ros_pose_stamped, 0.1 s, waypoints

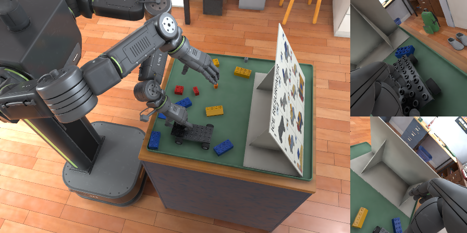R 563 38 273, 0 0 -100, 100 0 0, 81, tips 13 -10 103, 18 89 104, 3 90 105, -11 90 102, -24 88 86. L 496 -39 42, 0 -7 -100, -100 2 0, 27, tips 13 -13 91, 13 -67 91, 5 -38 53, -9 -36 47, -18 -35 43. Base. Camera 691 -512 958, -21 48 -85, 97 24 -10
right_pose: {position: {x: 0.5628, y: 0.0377, z: 0.2730}, orientation: {x: 0.707, y: 0.707, z: -0.001, w: 0.000}}
right_gripper: {position: 0.0806}
right_thumb: {thumb_x: 0.0125, thumb_y: -0.0103, thumb_z: 0.1033}
right_index: {index_x: 0.0178, index_y: 0.0890, index_z: 0.1043}
right_middle: {middle_x: 0.0033, middle_y: 0.0896, middle_z: 0.1053}
right_ring: {ring_x: -0.0106, ring_y: 0.0899, ring_z: 0.1022}
right_little: {little_x: -0.0237, little_y: 0.0878, little_z: 0.0858}
left_pose: {position: {x: 0.4955, y: -0.0388, z: 0.0416}, orientation: {x: 0.700, y: -0.713, z: 0.024, w: 0.022}}
left_gripper: {position: 0.0271}
left_thumb: {thumb_x: 0.0129, thumb_y: -0.0126, thumb_z: 0.0908}
left_index: {index_x: 0.0133, index_y: -0.0668, index_z: 0.0910}
left_middle: {middle_x: 0.0054, middle_y: -0.0377, middle_z: 0.0527}
left_ring: {ring_x: -0.0086, ring_y: -0.0363, ring_z: 0.0468}
left_little: {little_x: -0.0181, little_y: -0.0349, little_z: 0.0428}
base: {forward: 0.0000, left: 0.0000, turn_left: 0.000}

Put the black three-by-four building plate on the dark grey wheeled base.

right_pose: {position: {x: 0.5631, y: 0.0382, z: 0.2725}, orientation: {x: 0.707, y: 0.707, z: -0.001, w: 0.000}}
left_pose: {position: {x: 0.4957, y: -0.0384, z: 0.0449}, orientation: {x: 0.700, y: -0.713, z: 0.023, w: 0.023}}
left_gripper: {position: 0.0116}
left_thumb: {thumb_x: 0.0116, thumb_y: -0.0177, thumb_z: 0.0898}
left_index: {index_x: 0.0138, index_y: -0.0612, index_z: 0.0900}
left_middle: {middle_x: 0.0055, middle_y: -0.0372, middle_z: 0.0529}
left_ring: {ring_x: -0.0087, ring_y: -0.0365, ring_z: 0.0465}
left_little: {little_x: -0.0175, little_y: -0.0341, little_z: 0.0434}
base: {forward: 0.0002, left: -0.0003, turn_left: 0.000}
